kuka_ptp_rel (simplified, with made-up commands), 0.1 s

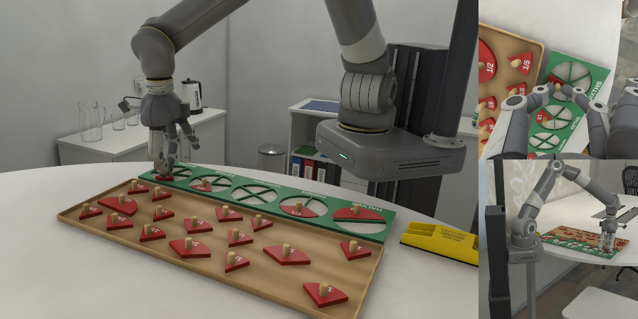R joints -38 33 -47 103 8 67 82, 585 8 46, -3 -3 -100, -50 -86 4, 9, tips 0 -18 176, 30 122 160, 0 15 178, -30 119 162. Torso joints 920. Base. Camera 666 904 393, -26 -90 -35, -96 27 1

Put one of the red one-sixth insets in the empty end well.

PTP_REL {A1 -0.04, A2 0.08, A3 0.04, A4 0.04, A5 0.10, A6 -0.12, A7 0.07}
GRIP(0.0)
